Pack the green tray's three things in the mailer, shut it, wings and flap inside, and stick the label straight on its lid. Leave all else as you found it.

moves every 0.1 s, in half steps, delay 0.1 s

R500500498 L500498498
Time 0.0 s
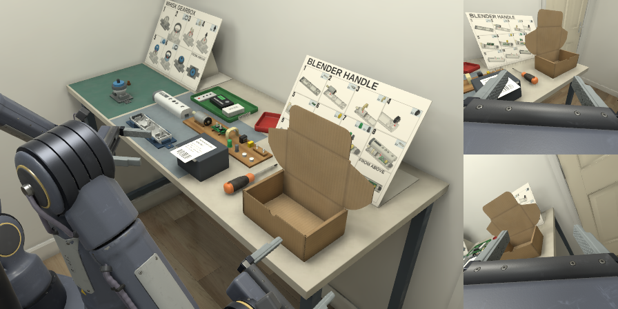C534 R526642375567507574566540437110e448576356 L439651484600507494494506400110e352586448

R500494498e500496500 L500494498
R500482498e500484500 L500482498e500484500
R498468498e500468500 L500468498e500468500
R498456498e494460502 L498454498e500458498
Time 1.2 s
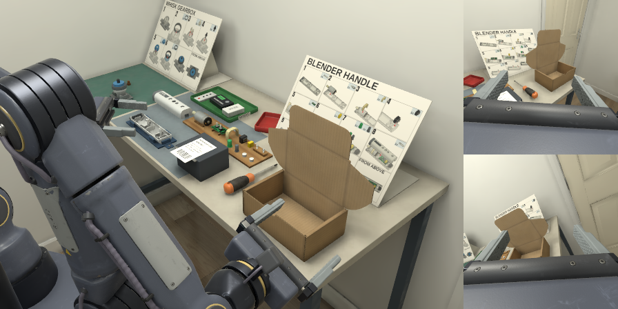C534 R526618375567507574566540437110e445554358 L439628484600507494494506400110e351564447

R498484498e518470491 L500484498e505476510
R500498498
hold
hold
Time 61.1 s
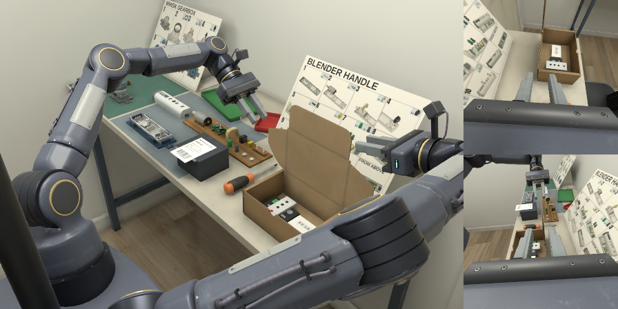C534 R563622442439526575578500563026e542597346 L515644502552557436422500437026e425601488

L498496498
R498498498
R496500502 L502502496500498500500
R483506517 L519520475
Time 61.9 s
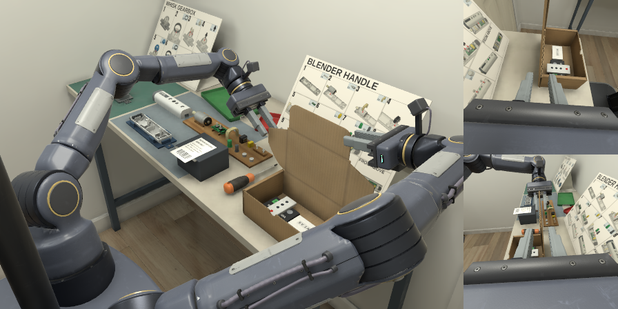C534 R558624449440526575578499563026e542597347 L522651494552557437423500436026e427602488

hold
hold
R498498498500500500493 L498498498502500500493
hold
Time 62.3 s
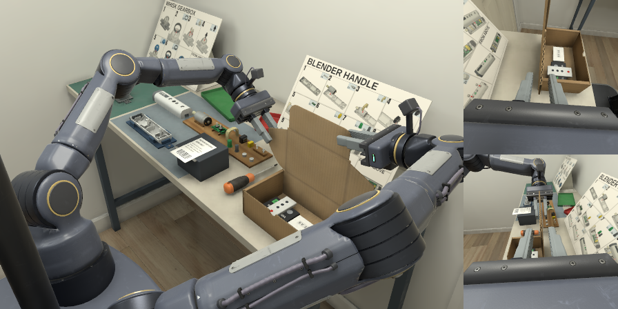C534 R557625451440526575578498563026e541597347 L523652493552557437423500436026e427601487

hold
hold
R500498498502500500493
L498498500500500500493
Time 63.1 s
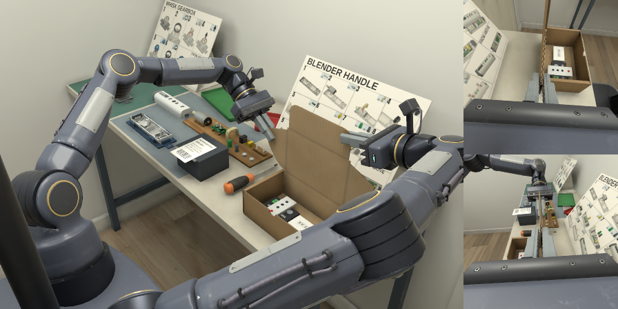C534 R556625451440526575578498563003e541597347 L523652493552558437423500436005e428601487

R498500498500500500500
hold
hold
R494500496506500492504
R492500492513500483500 L498498498500500500504
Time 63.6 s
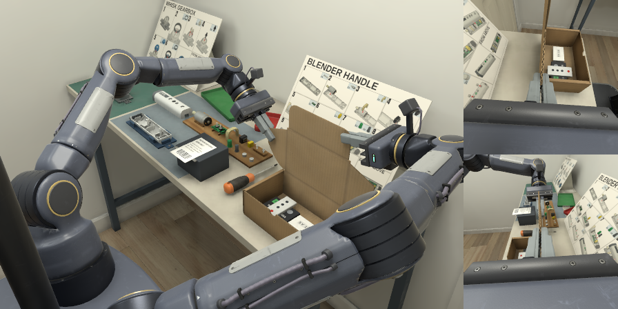C534 R556625451440526576578497563002e541596346 L523652492552558437423501436003e427601487

R487502489519500477500
R485502487523500473500
R483504487524500469500
R485506487524500469500
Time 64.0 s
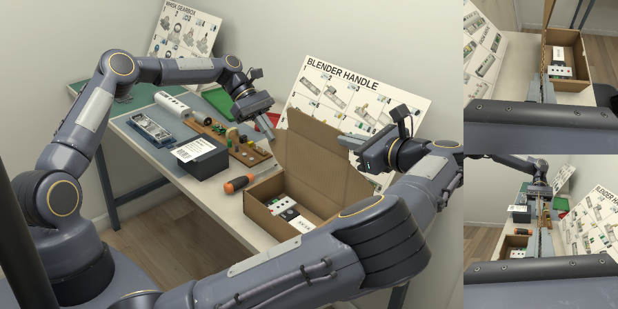C534 R554625449445524580575474560003e541593339 L523652492553558437423501436003e427601487

R485508487524498469500
R485508489524498467500
R487510489524500467500
R487512489524500469500
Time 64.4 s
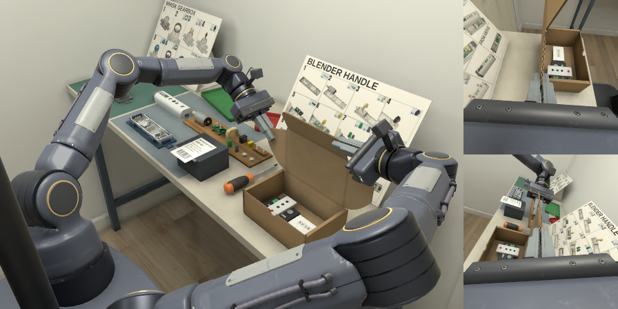C534 R551627446449522583566448554003e540593332 L523652493553558437423501436003e427601487

R487512489526500468500
R487514489524500469500
R489514491524500469500
R491516490524500469500
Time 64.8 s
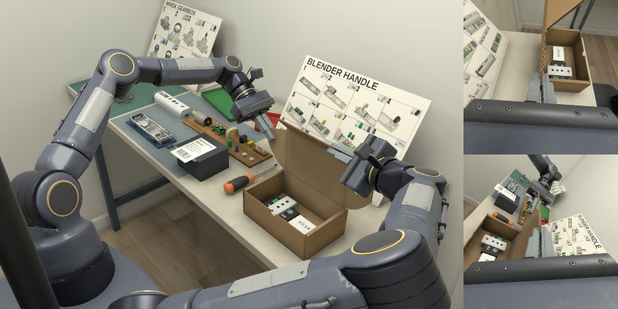C534 R549629444454517587552425542003e542596326 L523652493553558437423501436003e427601487

R492516492524500469500
R492518492524500469500
R494518492524500469500
R494518494524500469500
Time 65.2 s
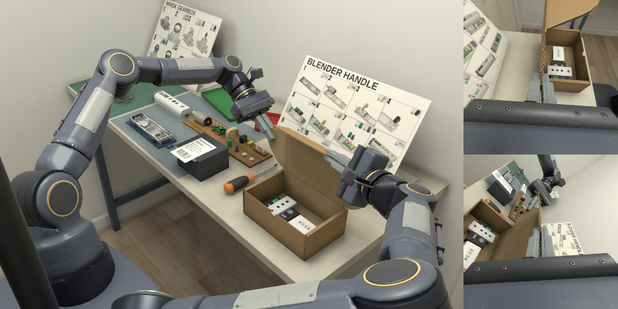C534 R547633443457510590532409525003e544604320 L523652493553558437423501436003e427601487

R496518494524500469500
R496520496524500469500e515558487
R498520496524500469500e513558489
R498520496524500469500e512558491
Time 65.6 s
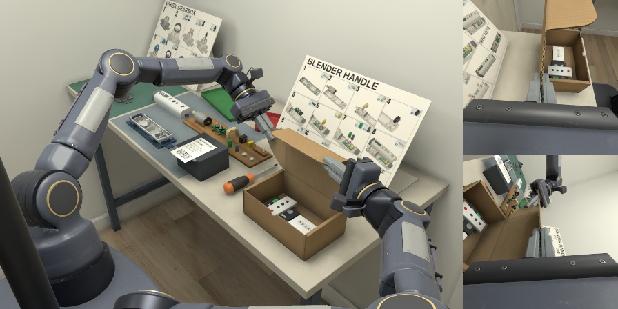C534 R546636442459503591510401508003e547615317 L523652493553558437423501436003e427601487

R500518498522500471500e510556493
R500518498522500471500
R502520500522500469500
R502520502524500469500
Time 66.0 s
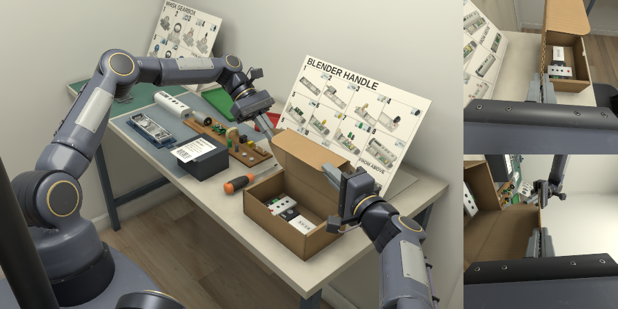C534 R546640442459495591488401490003e549627316 L523652492552558437423501436003e427601487

R504520502524500469500
R504518502522500471500
R504516502519500475500
R504512502515502481500
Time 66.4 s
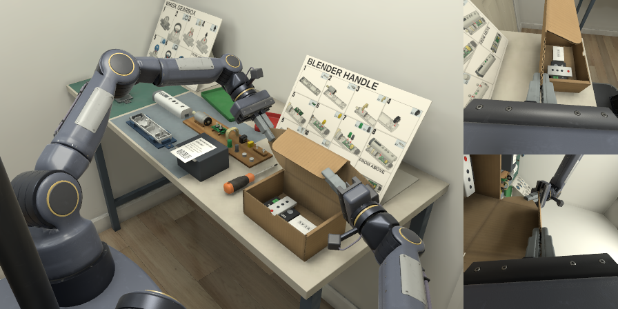C534 R547644443456488589467410472003e549637317 L523652492552558437423501436003e427601487

R502508500507502490500
R500504500502500496500
hold
hold
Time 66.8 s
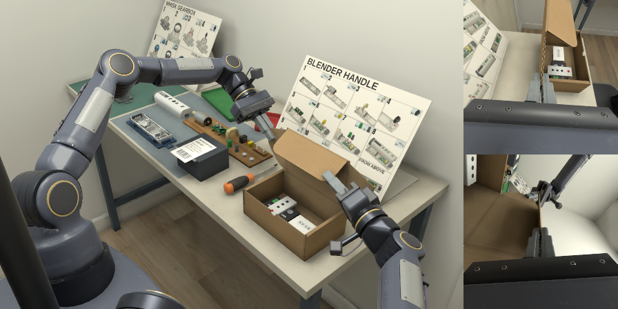C534 R548645443456486589461414468003e549639318 L523652492553558437423501436003e427601487

R500502498
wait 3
L498496498
hold
hold
L498498498498500500500
R500502500500500500518
hold
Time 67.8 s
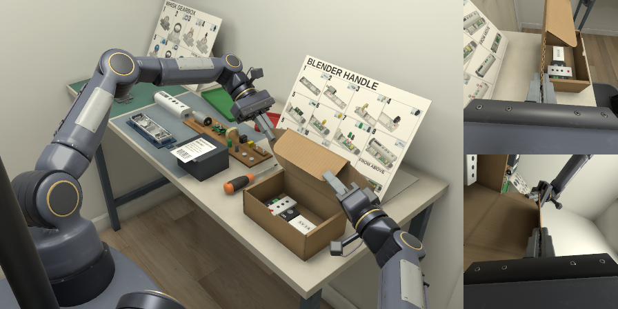C534 R548645443456486589461414467003e549640318 L523652492552558437423501436003e427601487

hold
hold
R498500498
hold
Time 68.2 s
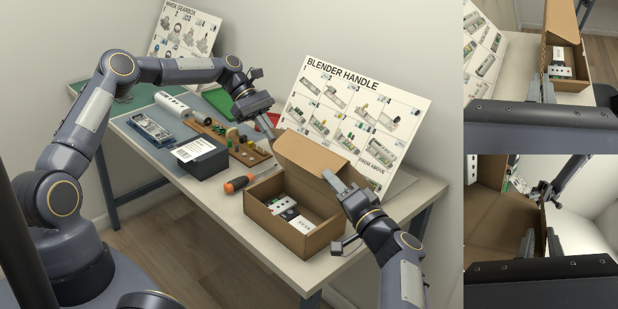C534 R548645443456486589461414467021e549640318 L523652492552558437423501436003e427601487

R505502486
R516504461
R525506451492500504505
R526506456483500515500
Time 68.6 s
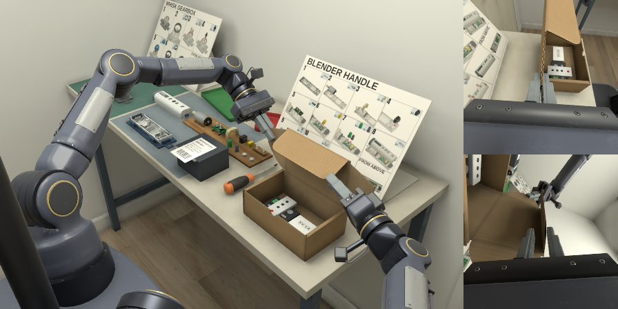C534 R551646437456488589462412469021e548638313 L523652492552558437423501436003e427601487

R520502471477502525500
R517500483474504528500
R514498493474506528500
R512496497474506528500
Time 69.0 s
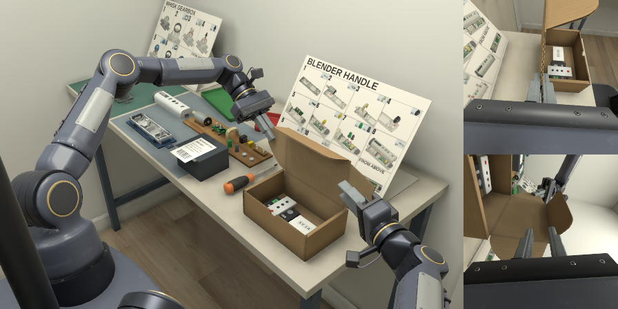C534 R556647433460497592480403488026e547628310 L523652492552558437423500436003e427601487

R512496497476506527500
R512496497476508527500
R512494497474508528500
R510492497474508528500
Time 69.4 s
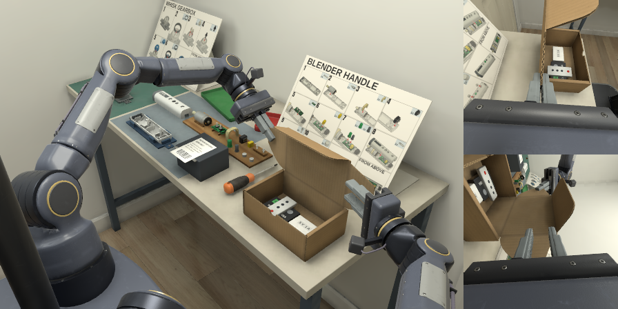C534 R558646433465507593501400508026e546617311 L523652492552558437423501436003e427601487

R512494497475508525500
R512494495475506525500
R512492493473504526500
R510492491471504526500
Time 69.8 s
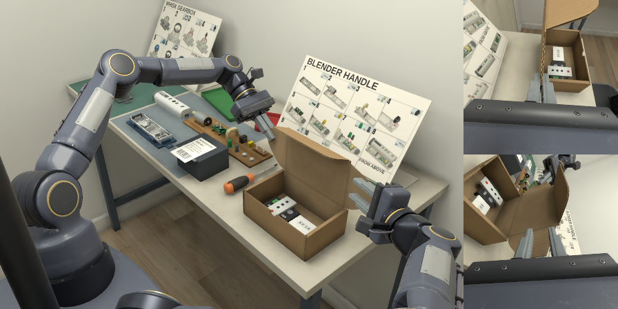C534 R561645432467519593521406526026e543606314 L523652492552558437423501436003e427601487

R509490489471506526500
R509490489473506526500
R512492491473504526500
R512492491471504526500
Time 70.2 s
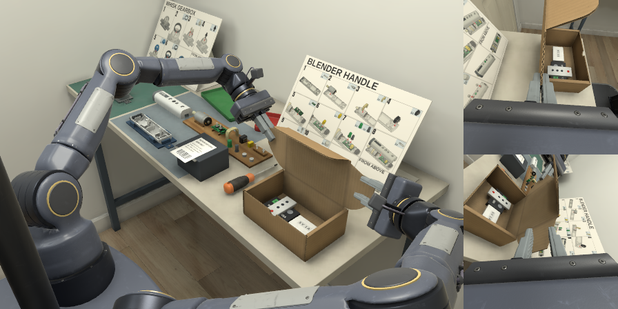C534 R564643430466531589540419544026e540596319 L523652492552558437423501436003e427601487

R512492491471504526500
R514492491471504526500
R514494493473504526500
R514494495473506526500
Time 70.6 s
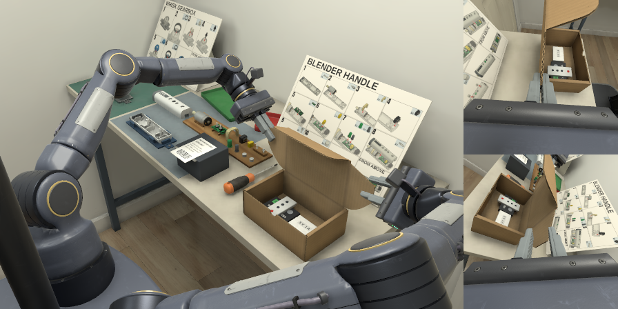C534 R567642428461542582555439557026e539591326 L523652492552558437423500436003e427601487

R514498495471506526500
R516498497471506526500
R516500497471508526500
R514502499473508526500
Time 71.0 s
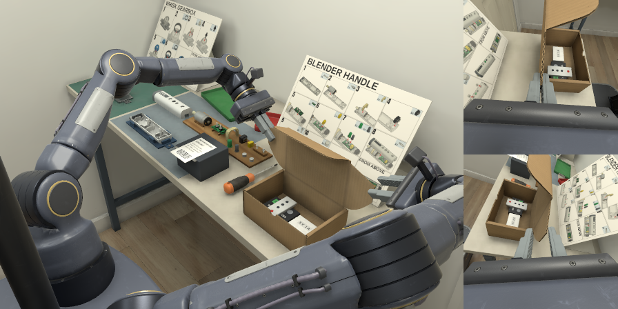C534 R571642428456551574568465565026e540591334 L523652492552557437423500436003e427601487

R512504499473508526500
R514504501473508526500
R512506501477508523500
R508508502481506519500
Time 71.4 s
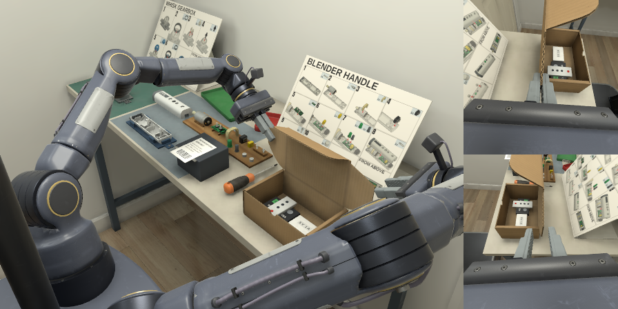C534 R575643428450556566576491565026e542596343 L523652492552557437423500436003e427601487

R502504500487504513500
hold
R498500498
hold
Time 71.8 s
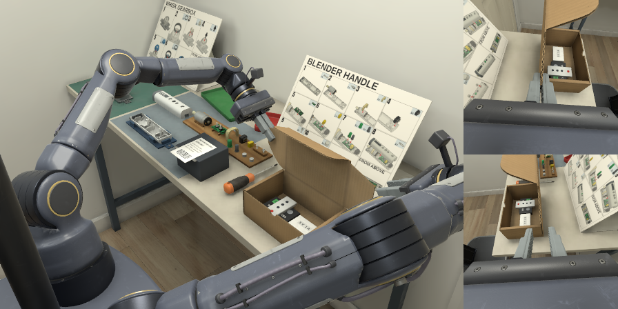C534 R575644428448557564577500563026e542598346 L523652492552558437423501436003e427601487

hold
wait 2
R498498496
hold
hold
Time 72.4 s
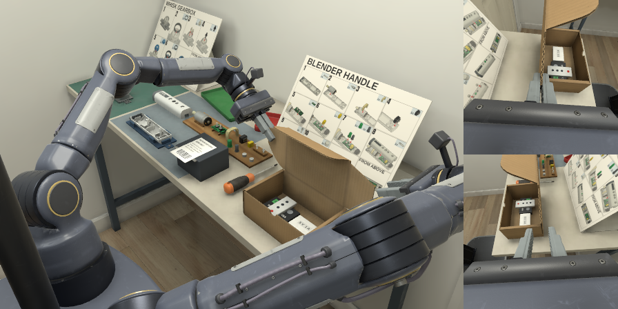C534 R575644428448557564577499563026e542598346 L523652492552558437423500436003e427601487

hold
R481518523
R464536544500500498500 L496498498500500498500
R461538546500498498500 L496498498502500498500
R472526532 L496498496502500498500
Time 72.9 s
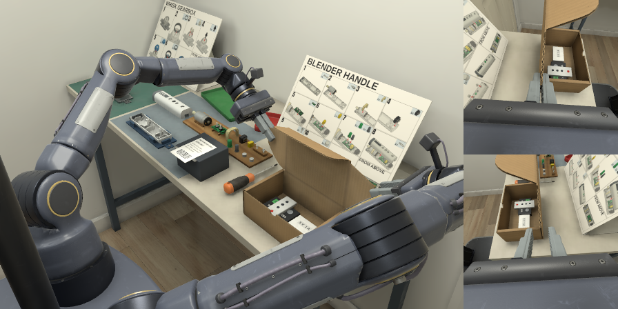C534 R571649434448557564577499564026e542598348 L523652492553557437423501436003e427601487

R483514517 L498498496
hold
hold
R498498498500500500493
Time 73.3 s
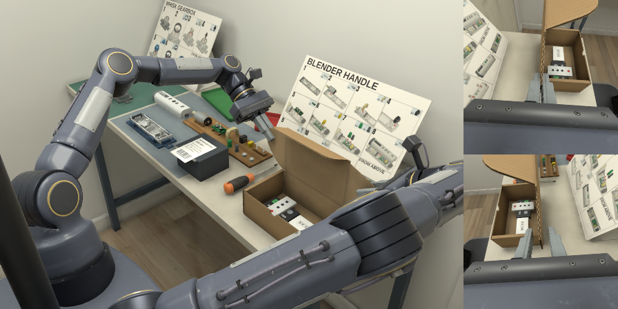C534 R568652438448557563577499564026e542598349 L522652492553558438423502436003e426601487

hold
hold
hold
R498498498500500500493
hold
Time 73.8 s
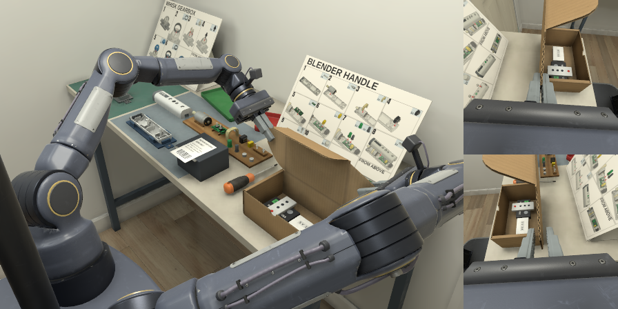C534 R568652438448557563577499564013e542598349 L522652492553557438423502436003e426601487

R498498498500500498496
hold
R498498498502500500497
hold
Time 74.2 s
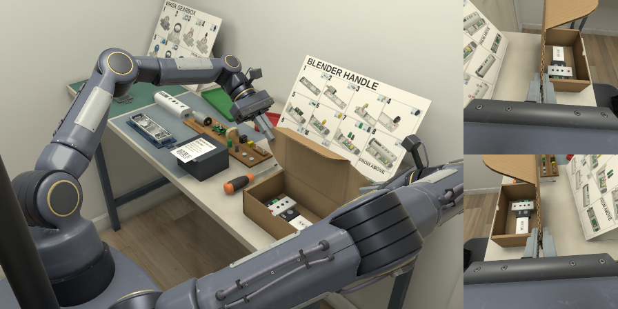C534 R568652438449558563577498564003e542598349 L522652492553557438423502436003e426601487

R498500498500502500500 L498498498500498500500
R496500496500510500500 L496498496500490498500
R494500492500518502500e494482466 L494498492500480498500
R489500491502528502504 L491498488498472498500
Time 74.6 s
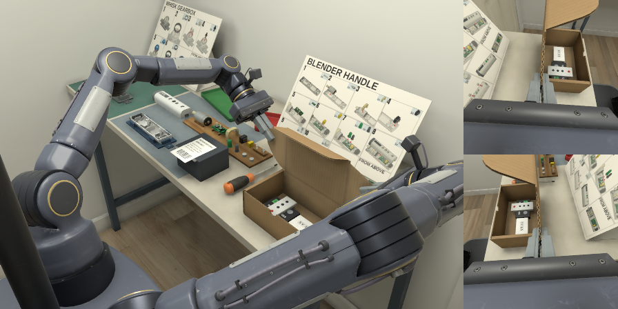C534 R568652437452557566580498560003e541595345 L522652492556557440426502432003e422598487

R487500491502534502500 L489498489498466498500
R486500493502538502500 L489498487498464498500
R486500493502538502500 L491498486498462496500e449468489
R486500495502536502500 L493498486498464496500
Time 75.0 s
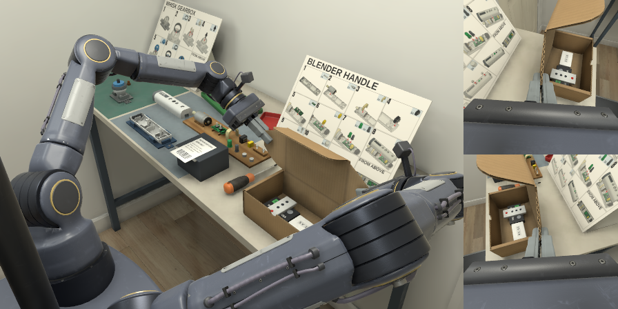C534 R565652436470556577592498538003e536586335 L520652490570556456446502416003e411589484

R486500495502536502500 L493498484498464498500
R484500497502538502500 L493498484498462498500
R484498497502538502500 L495498484498464498500
R484498499502538502500 L495498484498464498500
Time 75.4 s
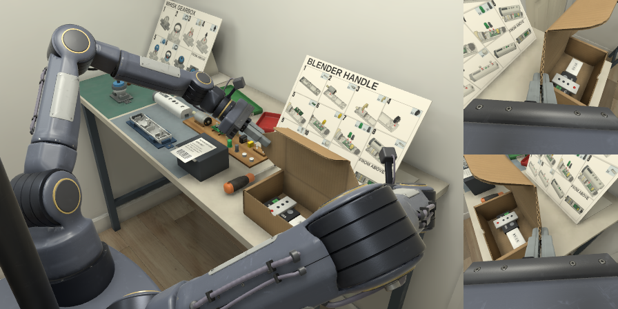C534 R562652435492554584599498511003e530579329 L519652487581554477471502404003e404582480

R484498501502536502500 L497498484498464498500
R484500501502534502500 L499498484500464496500
R482500501502536500500 L499498484500462496500
R482502501504536500500 L499498482500464496500
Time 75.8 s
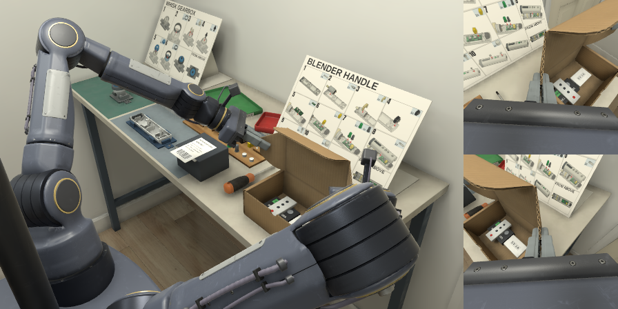C534 R559652435515553583599498483003e529578323 L518652484585553500499502400003e402579478

R484502503504534500500 L501498484500466496500
R484502503504536500500 L503500484500464496500
R484502505504536500500 L503500484500464496500
R486502507504536500500 L503500484500464494500
